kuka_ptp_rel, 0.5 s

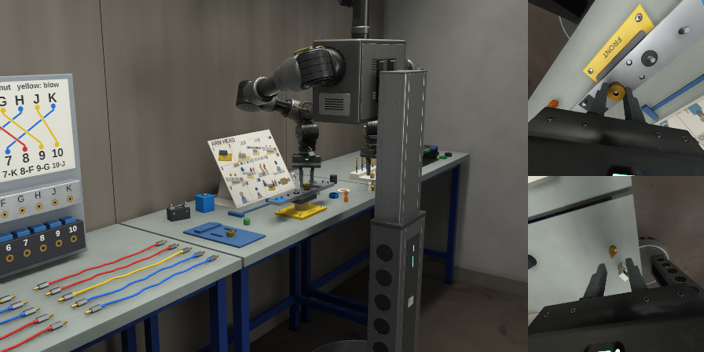R joints 66 82 -123 127 -40 -33 30, 209 -457 82, 0 1 -100, -100 1 0, 35. L joints 74 -12 -116 108 -74 -21 153, 285 -27 104, 0 0 -100, 85 53 0, 27. Torso joints 933. Base. Camera -867 1745 613, 59 -77 -22, -79 -61 -1

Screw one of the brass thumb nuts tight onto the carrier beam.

R: PTP_REL {A1 0.13, A2 0.02, A3 0.06, A4 0.03, A5 -0.23, A6 0.09, A7 0.12}
L: PTP_REL {A1 4.24, A2 -2.23, A3 -5.10, A4 0.49, A5 6.82, A6 2.12, A7 -54.23}
L: GRIP(0.0)
